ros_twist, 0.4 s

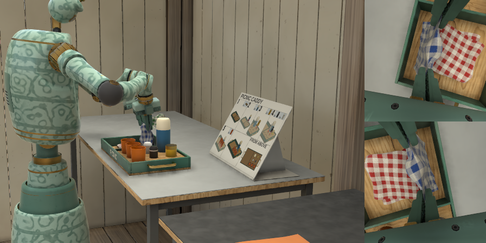R 405 -257 118, 17 18 -97, 99 -1 17, 3. L 401 -160 119, 17 -27 -95, -99 -6 -16, 3. Base. Camera -256 -2318 556, 36 91 -19, 93 -37 0

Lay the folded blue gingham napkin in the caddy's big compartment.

right_twist: {linear: {x: -0.053, y: 0.000, z: -0.030}, angular: {x: -0.01, y: -0.12, z: -0.02}}
right_gripper: {position: 0.004}
left_twist: {linear: {x: -0.055, y: 0.001, z: -0.029}, angular: {x: 0.00, y: -0.11, z: 0.03}}
left_gripper: {position: 0.002}
cmd_vel: {linear: {x: 0.000, y: 0.000}, angular: {z: 0.000}}
